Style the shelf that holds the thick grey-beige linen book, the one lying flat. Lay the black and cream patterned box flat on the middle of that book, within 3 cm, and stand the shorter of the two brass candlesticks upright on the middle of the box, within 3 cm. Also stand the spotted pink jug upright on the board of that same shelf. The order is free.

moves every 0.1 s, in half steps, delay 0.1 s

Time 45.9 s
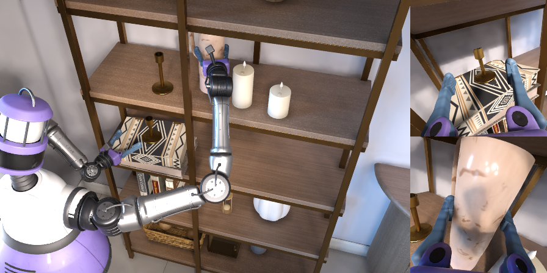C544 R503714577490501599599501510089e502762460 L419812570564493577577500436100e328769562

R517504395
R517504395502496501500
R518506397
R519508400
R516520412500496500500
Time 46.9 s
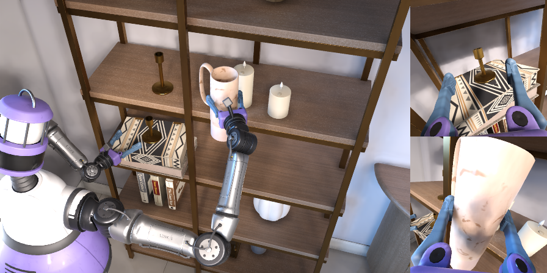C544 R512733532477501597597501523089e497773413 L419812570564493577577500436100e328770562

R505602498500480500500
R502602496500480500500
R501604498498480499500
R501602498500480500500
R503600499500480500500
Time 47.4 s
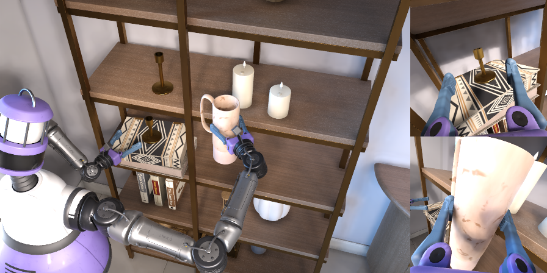C544 R513760531460500591591500540089e497775412 L419812570563493577577500436100e328770562

R503600499500482500500
R501600498501480498500
R501602498501480498500
R504598502498482499500
R504592509498486499500
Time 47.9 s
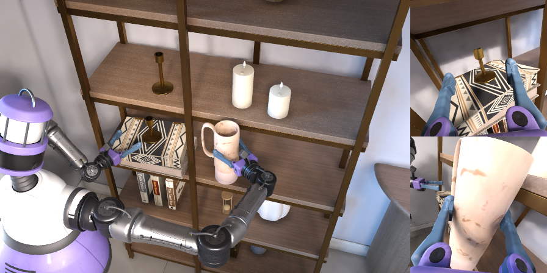C544 R514789531443500582582499557089e500775421 L419812570563493577577500436100e328770562

R509578527
R513558549500504500500
R518538570499514502500e509508563
R525524589499524502500e506506564
R527512601500528500500
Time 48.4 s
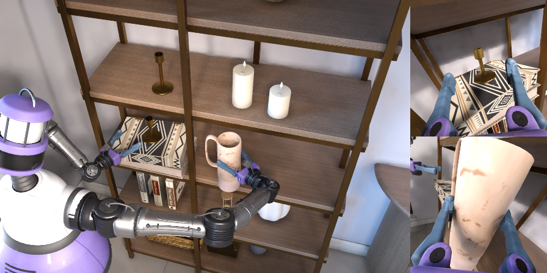C544 R518810541441500581581499559089e504778439 L419812570563493577577500436100e328770562

R528510604500530500500
R528510599499530502500
R527510592499528502500
R524510577499522502500
R516512557499516502500
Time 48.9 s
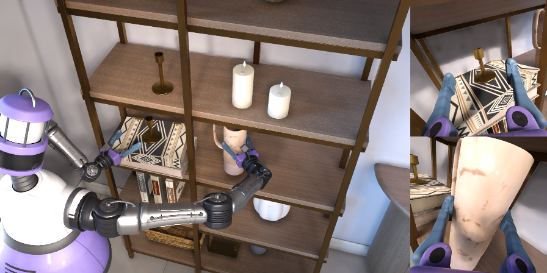C544 R526815571466500594594499534089e502783460 L419812570563493577577500436100e328770562

R509514536499512502500
R504512515e495506518
R503506504e497500514
R502502501
hold
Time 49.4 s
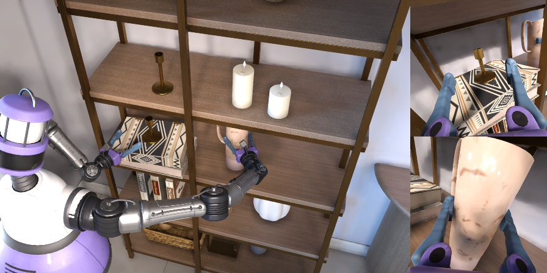C544 R528820578472501596596500528089e501785466 L419812570563493577577500436100e328770562

R497498501
hold
hold
R498500499500500500511
hold
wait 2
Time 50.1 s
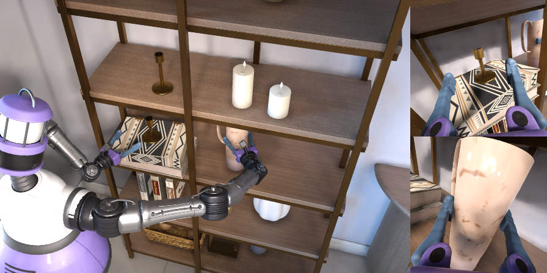C544 R528820578473501596596500527100e501785466 L419812570563493577577500436100e328770562

hold
R504504493
R505502480
R509502464
R515504447
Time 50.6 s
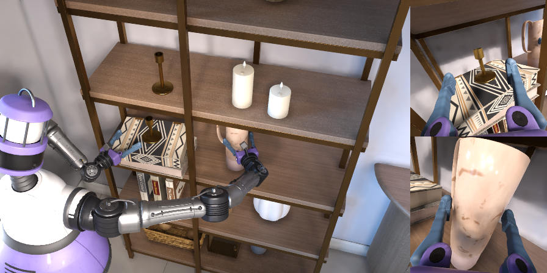C544 R529820573473501596596500527100e502785462 L419812570563493577577500436100e328770562

R521504432
R524504422
R525504416
R525504412
R526504408
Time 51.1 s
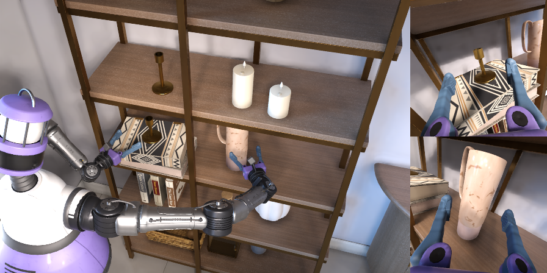C544 R535822554473501596596500527100e503783449 L419812570563493577577500436100e328770562

R525502410
R522502421
R519502436
R515502458
R507500477
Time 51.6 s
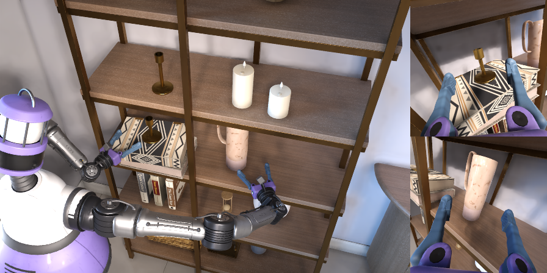C544 R541822532473501596596500527100e503781435 L419811570563493577577500436100e328770562

R503500490
hold
hold
hold
hold
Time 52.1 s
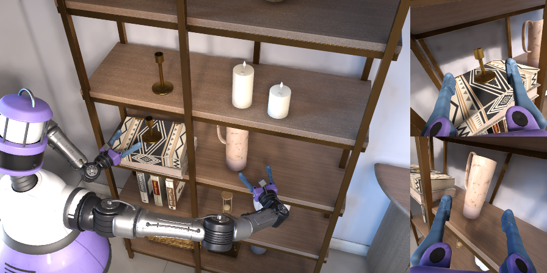C544 R541822531473501596596500527100e503781435 L419812570563493577577500436100e328770562

hold
hold
hold
hold
hold
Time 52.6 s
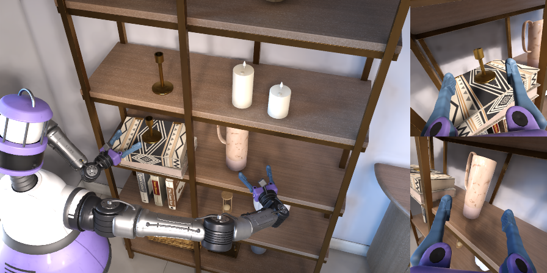C544 R541822531473501596596500527100e503781435 L419812570563493577577500436100e328770562

done
